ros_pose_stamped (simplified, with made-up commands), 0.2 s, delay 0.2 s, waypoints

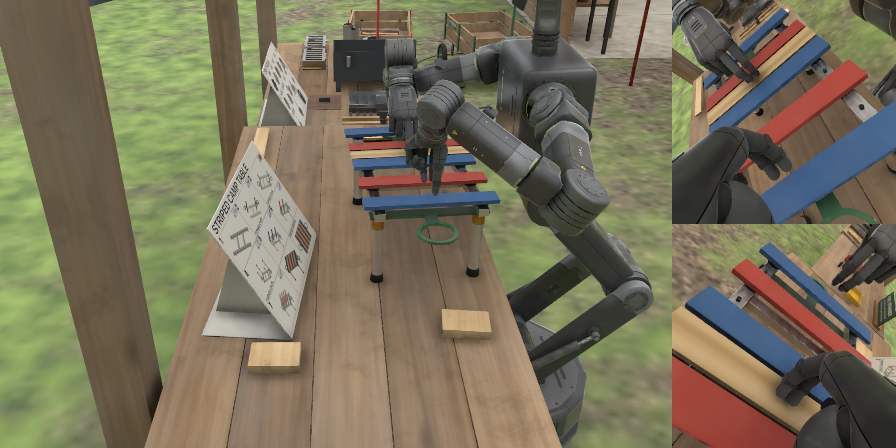R 333 45 1030, 1 -6 -100, -8 99 -6, 56, tips 15 10 124, 23 81 125, 6 81 124, -10 40 66, -22 39 59. L 313 350 1068, 0 10 -99, -9 99 10, 58, tips 15 -10 124, 24 -83 125, 6 -84 125, -10 -40 66, -22 -39 60. Base. Camera 507 1628 1717, 1 -86 -51, -100 0 -1
right_pose: {position: {x: 0.3330, y: 0.0451, z: 1.0305}, orientation: {x: -0.041, y: 0.999, z: -0.029, w: 0.003}}
right_gripper: {position: 0.0556}
right_thumb: {thumb_x: 0.0150, thumb_y: 0.0102, thumb_z: 0.1242}
right_index: {index_x: 0.0235, index_y: 0.0807, index_z: 0.1245}
right_middle: {middle_x: 0.0062, middle_y: 0.0810, middle_z: 0.1244}
right_ring: {ring_x: -0.0096, ring_y: 0.0400, ring_z: 0.0659}
right_little: {little_x: -0.0216, little_y: 0.0392, little_z: 0.0592}
left_pose: {position: {x: 0.3126, y: 0.3503, z: 1.0675}, orientation: {x: -0.043, y: 0.998, z: 0.051, w: 0.000}}
left_gripper: {position: 0.0584}
left_thumb: {thumb_x: 0.0148, thumb_y: -0.0102, thumb_z: 0.1244}
left_index: {index_x: 0.0239, index_y: -0.0835, index_z: 0.1251}
left_middle: {middle_x: 0.0064, middle_y: -0.0836, middle_z: 0.1253}
left_ring: {ring_x: -0.0102, ring_y: -0.0400, ring_z: 0.0659}
left_little: {little_x: -0.0217, little_y: -0.0388, little_z: 0.0597}
base: {forward: 0.0000, left: 0.0000, turn_left: 0.000}

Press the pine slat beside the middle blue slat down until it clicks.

right_pose: {position: {x: 0.3330, y: 0.0351, z: 1.0505}, orientation: {x: -0.046, y: 0.998, z: -0.045, w: 0.004}}
right_gripper: {position: 0.0605}
right_thumb: {thumb_x: 0.0151, thumb_y: 0.0103, thumb_z: 0.1242}
right_index: {index_x: 0.0245, index_y: 0.0857, index_z: 0.1255}
right_middle: {middle_x: 0.0063, middle_y: 0.0863, middle_z: 0.1254}
right_ring: {ring_x: -0.0097, ring_y: 0.0400, ring_z: 0.0661}
right_little: {little_x: -0.0214, little_y: 0.0392, little_z: 0.0588}
left_pose: {position: {x: 0.3146, y: 0.3503, z: 1.0675}, orientation: {x: -0.041, y: 0.998, z: 0.049, w: 0.001}}
left_gripper: {position: 0.0598}
left_thumb: {thumb_x: 0.0147, thumb_y: -0.0103, thumb_z: 0.1244}
left_index: {index_x: 0.0241, index_y: -0.0845, index_z: 0.1252}
left_middle: {middle_x: 0.0064, middle_y: -0.0837, middle_z: 0.1251}
left_ring: {ring_x: -0.0103, ring_y: -0.0400, ring_z: 0.0658}
left_little: {little_x: -0.0215, little_y: -0.0388, little_z: 0.0598}
base: {forward: 0.0000, left: 0.0001, turn_left: 0.000}
